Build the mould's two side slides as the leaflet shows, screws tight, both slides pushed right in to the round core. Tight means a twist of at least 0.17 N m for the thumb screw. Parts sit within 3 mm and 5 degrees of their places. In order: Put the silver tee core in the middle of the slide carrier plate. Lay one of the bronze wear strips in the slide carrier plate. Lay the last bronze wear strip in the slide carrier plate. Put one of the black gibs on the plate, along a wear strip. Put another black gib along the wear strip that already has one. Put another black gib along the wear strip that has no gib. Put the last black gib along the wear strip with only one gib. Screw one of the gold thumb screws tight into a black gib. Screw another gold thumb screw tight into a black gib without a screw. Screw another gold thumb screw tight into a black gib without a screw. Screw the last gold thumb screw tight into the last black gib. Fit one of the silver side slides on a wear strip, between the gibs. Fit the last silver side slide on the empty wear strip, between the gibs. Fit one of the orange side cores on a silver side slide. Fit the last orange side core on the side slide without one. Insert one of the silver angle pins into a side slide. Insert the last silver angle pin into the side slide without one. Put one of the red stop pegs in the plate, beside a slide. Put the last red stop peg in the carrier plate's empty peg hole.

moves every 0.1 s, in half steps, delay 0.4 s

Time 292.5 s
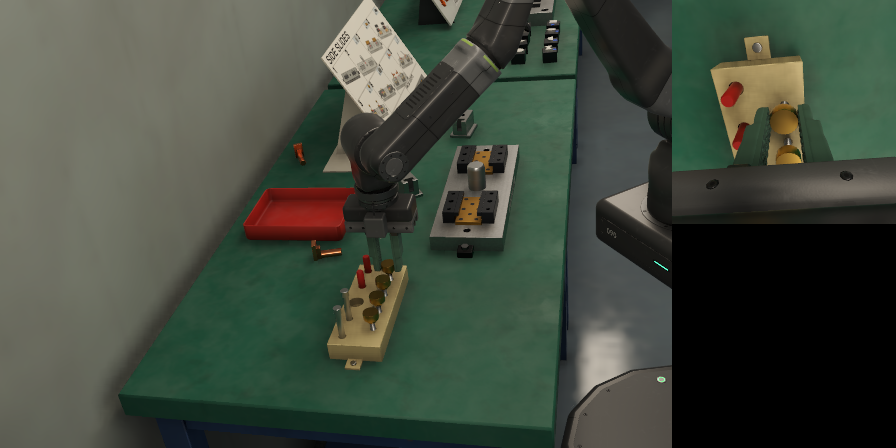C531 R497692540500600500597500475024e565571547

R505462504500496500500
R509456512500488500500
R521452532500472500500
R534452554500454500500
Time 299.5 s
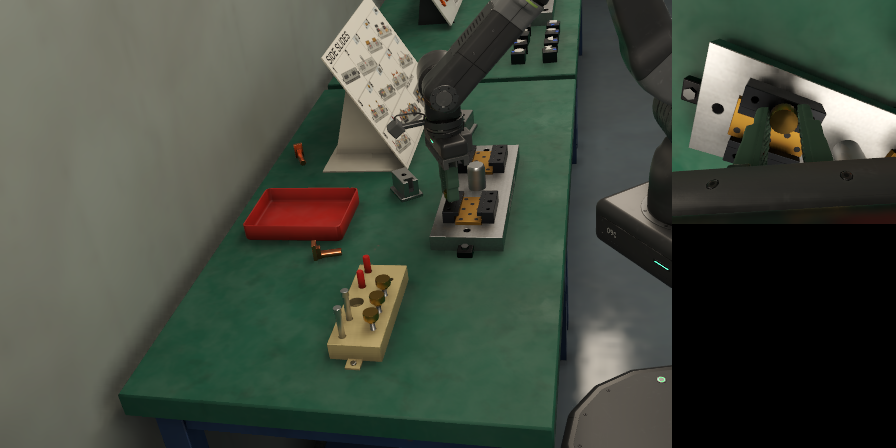C531 R528688588500600500480500598024e583557571

hold
hold
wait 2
R503498500500492500500
R503500500500450500500
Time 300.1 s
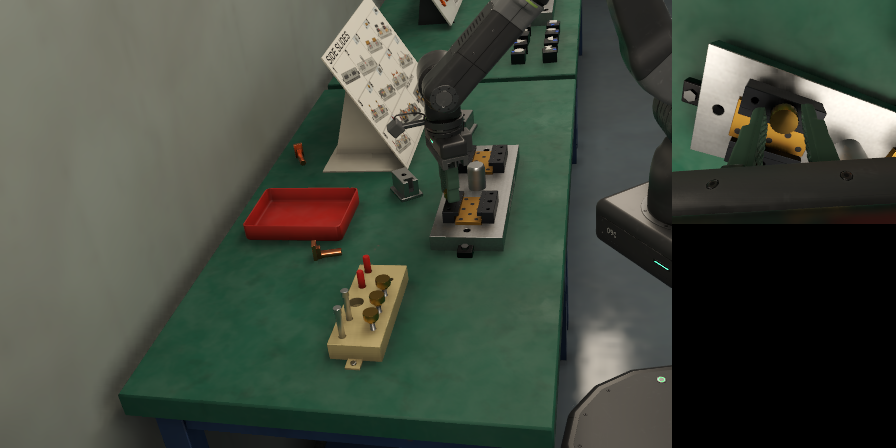C531 R528689588500600500481500598033e583557571

R503500500500406500500
R502500501500386500500
R500498500500382500500
R501498498500382500500
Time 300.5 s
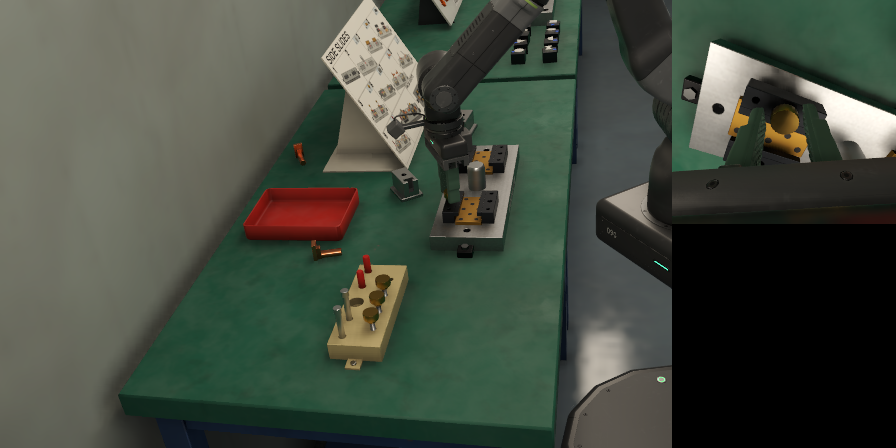C531 R528689588500600500474500596033e583557571

R503498500500382500500
R503500500500382500500
R501500498500382500500
R501498498500382500500
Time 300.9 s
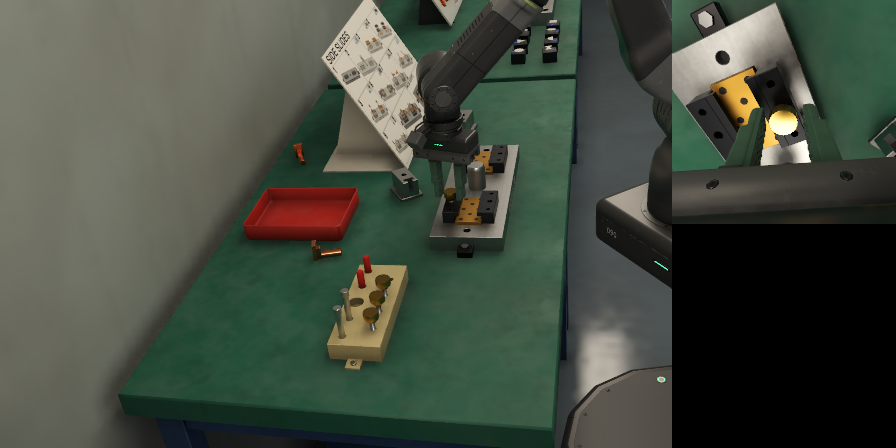C531 R528689588500600500410500544033e582557571

R503498500500382500500
R503498500500382500500
R503500500500382500500
R500500500500382500500
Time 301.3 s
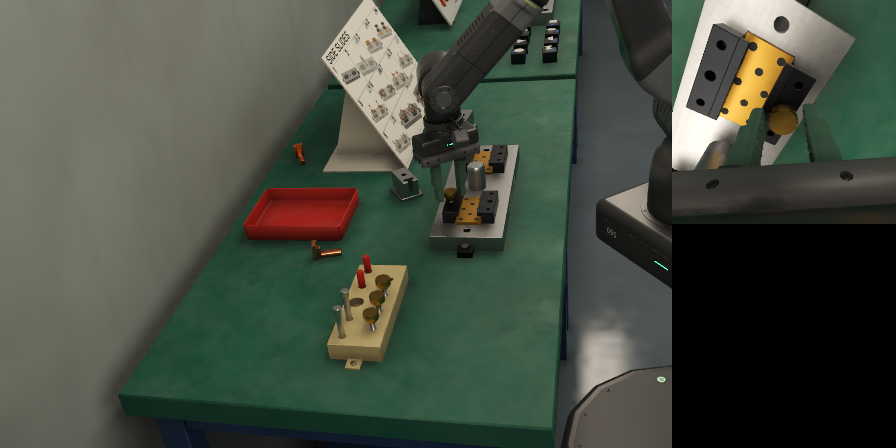C531 R528689588500600500410500457033e582557571

R500498500500382500500
R503498500500382500500
R503498500500382500500
R503500500500382500500
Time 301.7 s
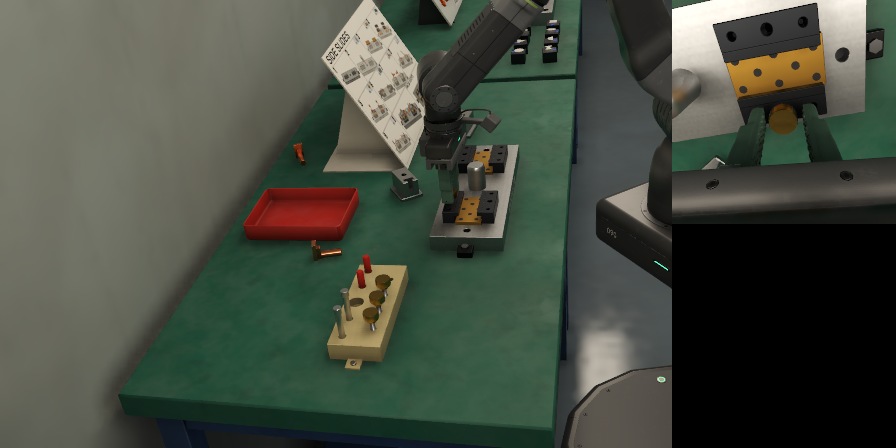C531 R528689588500600500477500403033e583557571

R501500498500382500500
R501498498500382500500
R501498498502382501500
R502498501500382503500
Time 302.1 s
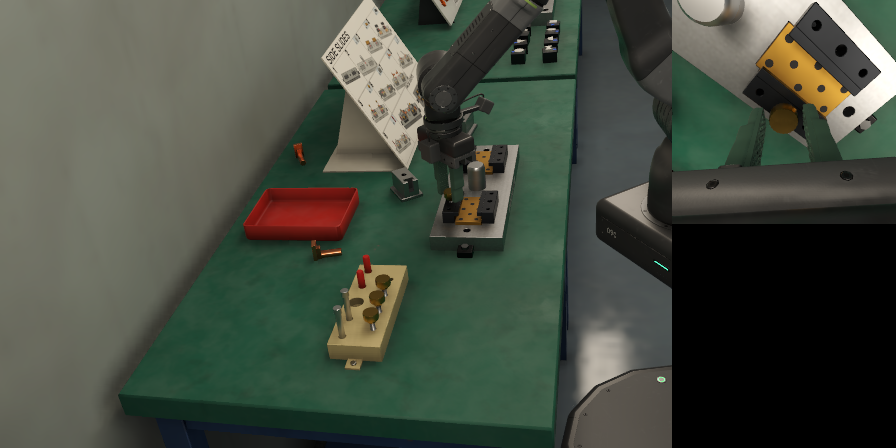C531 R528689588500600500561500421033e583557571

R503500500500382500500
R503500500500382500500
R501498498500382500500
R502498501500382500500
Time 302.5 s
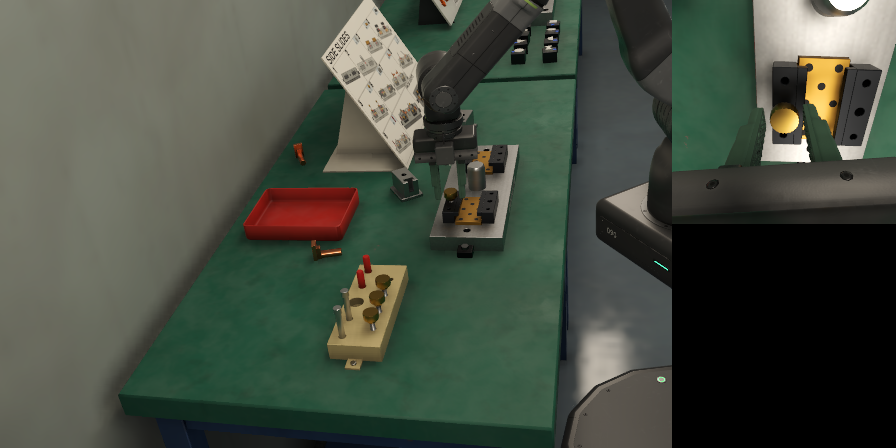C531 R528689588500600500600500498033e582557571

R500498500500390500467
R501500498500432500500
hold
hold
